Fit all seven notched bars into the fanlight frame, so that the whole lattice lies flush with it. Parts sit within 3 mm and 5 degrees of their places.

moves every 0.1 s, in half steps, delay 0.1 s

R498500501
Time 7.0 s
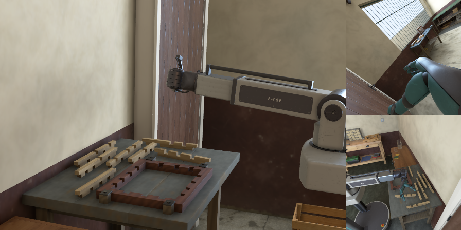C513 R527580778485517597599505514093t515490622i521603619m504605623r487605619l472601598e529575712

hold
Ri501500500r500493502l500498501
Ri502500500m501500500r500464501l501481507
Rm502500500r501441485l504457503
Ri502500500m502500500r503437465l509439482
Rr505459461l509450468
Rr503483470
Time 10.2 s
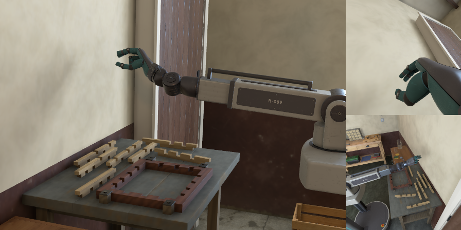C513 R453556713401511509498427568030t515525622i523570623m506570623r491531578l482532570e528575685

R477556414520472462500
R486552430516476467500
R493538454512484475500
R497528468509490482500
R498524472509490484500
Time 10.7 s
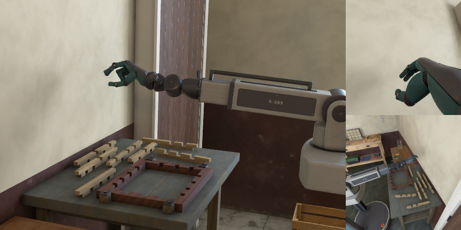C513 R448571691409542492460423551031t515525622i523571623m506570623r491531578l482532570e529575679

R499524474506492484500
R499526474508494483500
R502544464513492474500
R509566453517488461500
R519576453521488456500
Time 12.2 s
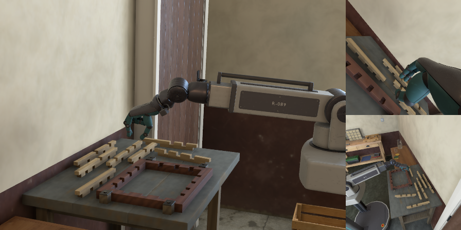C513 R475618677488596526404482522031t515525622i523571623m506570623r491531578l482532570e534575660

R557516526526516470500
R541512520519512478500
R526512513513508486500
R510508508505504494500
R502504503502502496500
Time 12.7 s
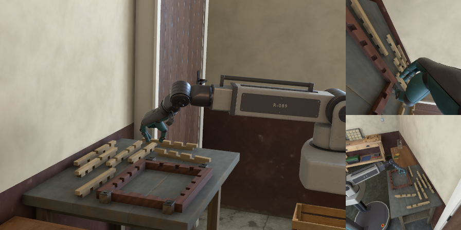C513 R490622683513589544405499531031t515525622i523571623m506570623r491531578l482532570e535577655

hold
R499500503
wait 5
R498502504
hold
hold
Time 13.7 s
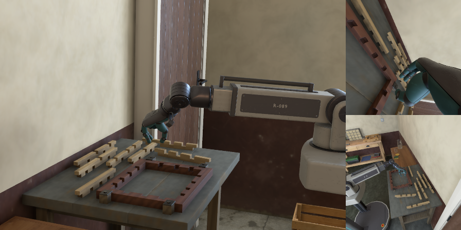C513 R490623683515588545405500532031t515525622i523571623m506570623r491531578l482532570e535578655

hold
R502500511498506501500
R505500518498514501500
R509500528498524501500
R514500534497532499500
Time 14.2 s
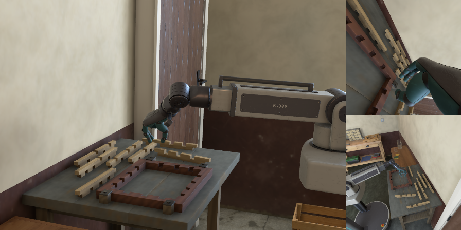C513 R492623686519589542409500542031t515525622i523571623m506570623r491531578l482532570e534577656

R516500540497536499500
R517500542498538501500
R517500542497538502500
R515500543498538501500
R515500543498538501500
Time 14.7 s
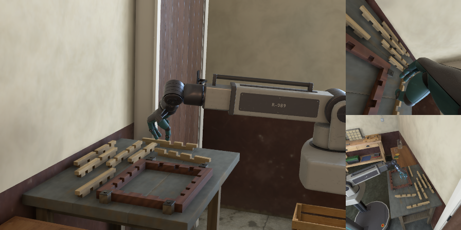C513 R497623697531590531429500571031t515525622i523571623m506570623r491531578l482532570e528577662

R517500542498538501500
R518498544498538501500
R517498542499538503500
R517500542499536503500
R517500542498536501500
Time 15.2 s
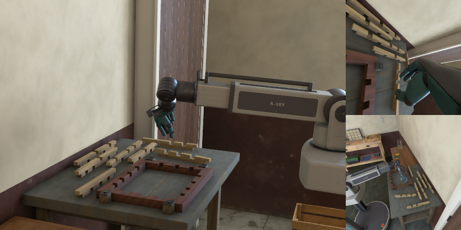C513 R502622706536591518456500590031t515525622i523571623m506570623r491531578l482532570e524576669

R518500544498538501500
R517500542498538501500
R518500541499538503500
R520500542501536502500
R518500544501538502500
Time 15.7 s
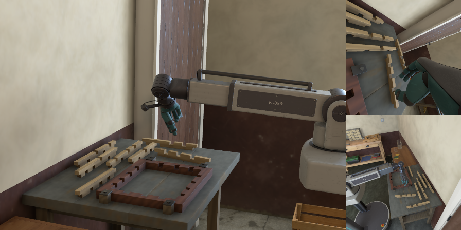C513 R507622717538593503491500600031t515525622i523571623m506570623r491531578l482532570e519576680

R518500544499538503500
R520500542499538503500
R520500542501538502500
R520504542501538502500
R518512541501536502500
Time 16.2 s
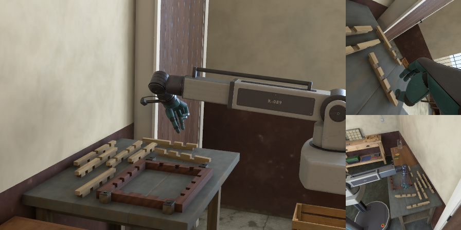C513 R513623728533594489530500595031t515525622i523571623m506570623r491531578l482532570e515576698

R518534536501532502500
R514556531501528502500
R509558520500518500500
R502546511500508500500
R501526504
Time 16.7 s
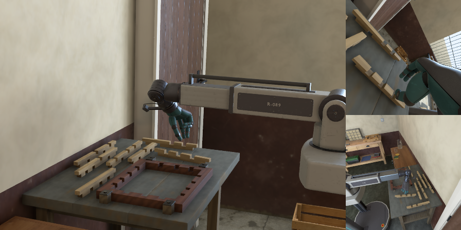C513 R516635735529594483550500587031t515525622i523571623m506570623r491531578l482532570e513586707

hold
hold
hold
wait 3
R502506499
R505514494
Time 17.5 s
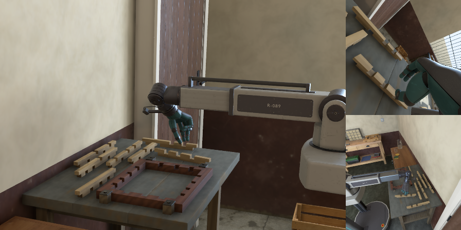C513 R516637735529594483550500587031t515525622i523571623m506570623r491531578l482532570e514587707

R508530490499500498500
R508542490
R507548493
R505550497t500501500m500498500
R502540499t500504500i500496500m500495500
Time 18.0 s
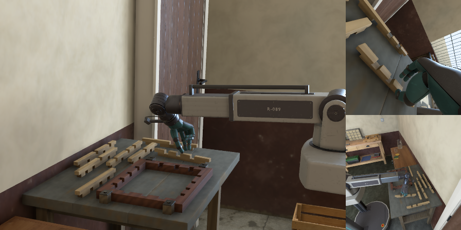C513 R518646732530594483550500587031t515525622i523571623m506570623r491531578l482532570e515594705

R500526500m500495500
R498512501t500504500i500496500m500495500
R499506503t500504500i500496500m500495500
R501504502i500496500m500495500
Rt500504500i500496500m500495500
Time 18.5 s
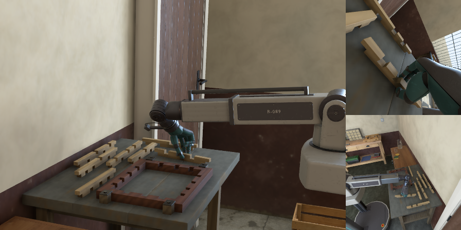C513 R518652732530594483550500587019t515530622i523565623m506563623r491531578l482532570e515600705

Rt500504501i500496500m500499500
Rt500499500i500496499
R498502501i500496499
Rt500505498i500499500m500496499
R498498501t501514496i499497500m500493498r500499497l501500498
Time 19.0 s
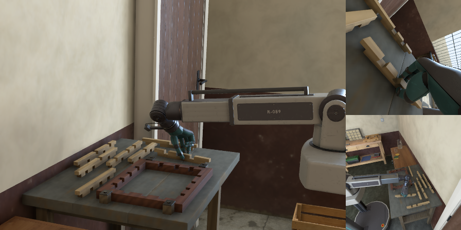C513 R518652732530594483550500587016t515530622i524561622m506561623r491531578l482532570e515600705

R499482503t502519494i499494499m500491497r500499496l501499496
R499462498t502518494i499492498m499490496r500499496l502499496
R494442485500498500500i499491498r500499496l502499496
R488430465502492499500r500499496l502500496
R476446434502478499500r500499496l501499496
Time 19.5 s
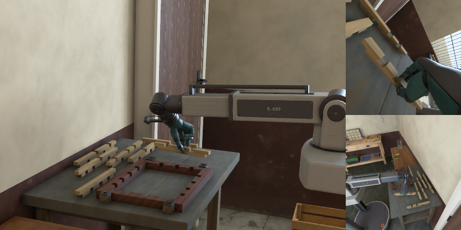C513 R517640728530594484547499588013t515532622i524561622m506560623r492530573l483531564e515590701

R468474408500462500500i499493498r500499496l501499496
R465488400500454500500r500499496l500499496
R467496403497450499500
R470500411497450499500t502518493r500499496
R471500416498450501500r500500496l501501499
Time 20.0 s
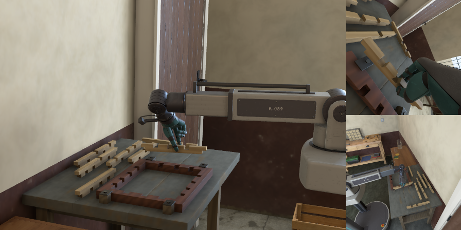C513 R509636706535594497511499599013t515532622i524560622m506560623r492529569l483530559e516587678

R473502419498450501500
R474502423498450501500
R476500427499448503500r500500497l500501499
R477500431499450503500
R478502430498450501500
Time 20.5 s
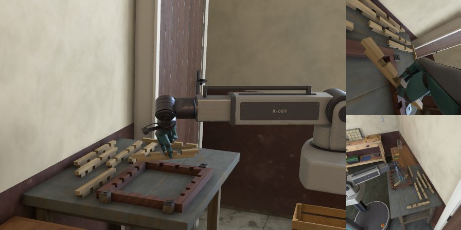C513 R501636682531594515460499592013t515532622i524560622m506560623r492529565l483531557e525587651

R479502434498450501500
R480500439498448501500
R481500440497448502500
R481502445497450502500
R484502448498450501500
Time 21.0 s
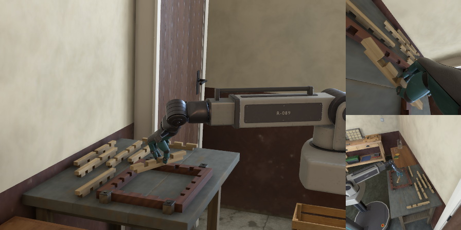C513 R495636665520594527422499562013t515532622i524560622m506560623r492529565l483531556e534587640

R483500451498448501500
R485500454497450499500
R488500457497450499500
R487500460497448502500
R488500465497448502500
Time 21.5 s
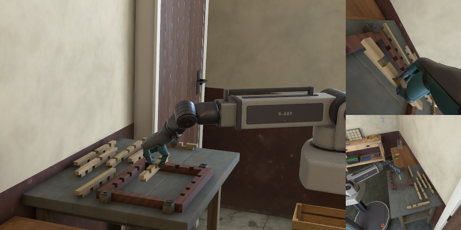C513 R491636652506594533402500519013t515532622i524560622m506560623r492529565l483531556e540586638

R490500471498450501500t501517494m500490495r500500498
R491500477498450501500
R495500482497448499500
R496500488497448499500
R495500493497450499500
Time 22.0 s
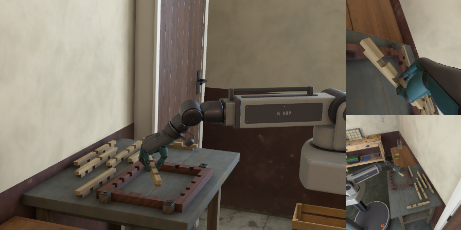C513 R489636645492594532403500475013t515532622i524560622m506560623r492528564l483531556e543586642

R497502499497450499500
R499500503497448499500
R500500507497448499500
R500500507497450499500
R500502507497450499500
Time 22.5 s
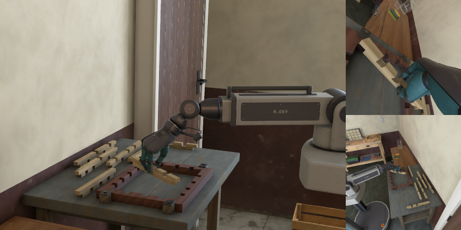C513 R488636644478595523429500430013t515532622i524560622m506560623r492528564l483531556e542586655

R500504507497448499500
R500510507497452499500
R500514507499456498500
R499520506499466498500
R499522506499478498500
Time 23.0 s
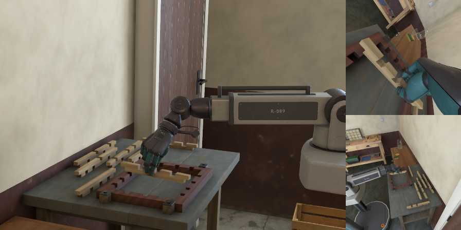C513 R488639645470595511464500407013t515532622i524560622m506560623r492528564l483531556e535589664

R498514504
hold
R499500503
hold
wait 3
R497508502501498497500
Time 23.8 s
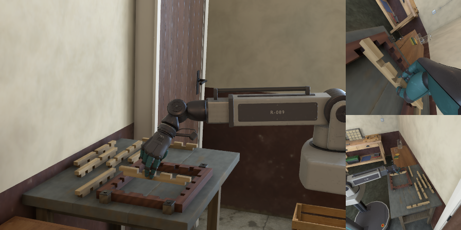C513 R488641645470595510467500406013t515532622i524560622m506560623r492528564l483531556e533590665

R495514503502496496500
R495514503
R498512504
R499512503
R501516502
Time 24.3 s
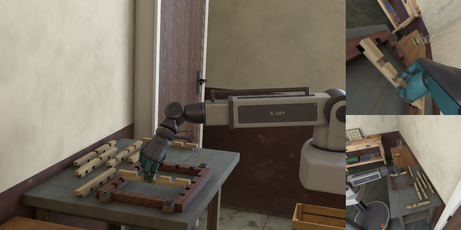C513 R487645645472595511469501405013t515532622i524560622m506560623r492528564l483531556e531593665

R501516502t502518493
R499514503
R499512503
R499510503
hold
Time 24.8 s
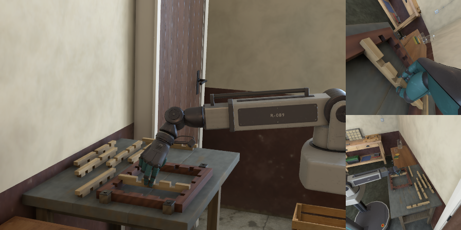C513 R488649645472595511469501405013t515532622i524560622m506560623r492528564l483531556e532596665

hold
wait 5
R498500501
hold
R498502501499500503500
R499502503
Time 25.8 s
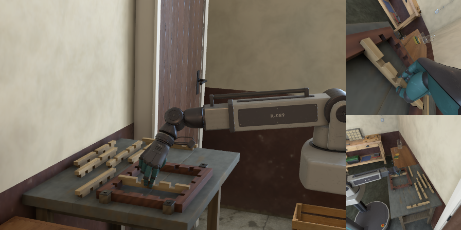C513 R487649645472595511469501405013t515532622i524560622m506560623r492528564l483531556e531597665

hold
R501502502
R501504502
R499504503
R497506502
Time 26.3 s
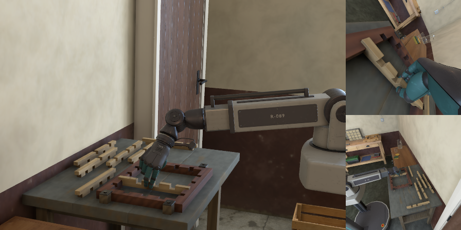C513 R488651645471595510469501405013t515532622i524560622m506560623r492528564l483531556e532598665

R498508501499500498500
R499508503
R499506503
R499504503
hold
hold
